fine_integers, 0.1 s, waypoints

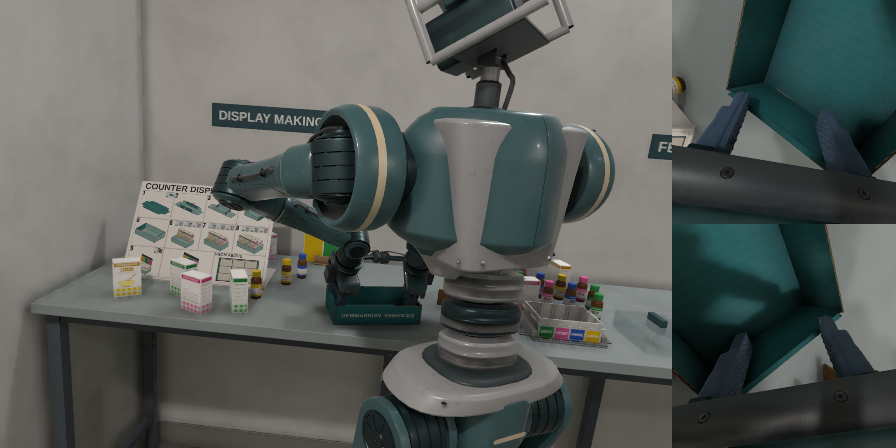R 403 -164 46, 49 -23 -84, 76 -36 54, 64. L 458 25 47, 53 -5 -85, -84 9 -53, 64. Base. Camera -551 519 482, 88 -42 -21, -42 -91 7
40310,-16393,4616,22210,14098,4094,6450,45751,2537,4654,-18101,20098,-5787,6425,0,0,0

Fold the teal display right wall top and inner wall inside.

40325,-16840,3616,22733,14232,3874,6223,45653,2803,4854,-18599,20206,-5439,6174,20,20,1
